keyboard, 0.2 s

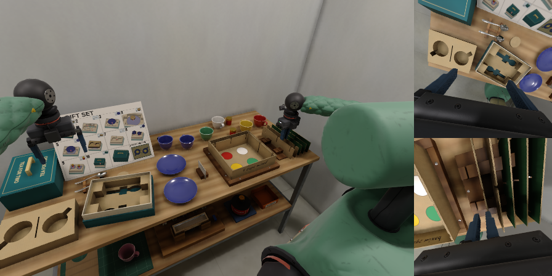R 428 643 906, 0 100 0, 90 0 44, 13. L -461 459 527, 0 100 0, 85 0 52, 110. Base. Camera 755, 1 59 81, 100 -2 0

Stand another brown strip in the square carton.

R> f1 w2
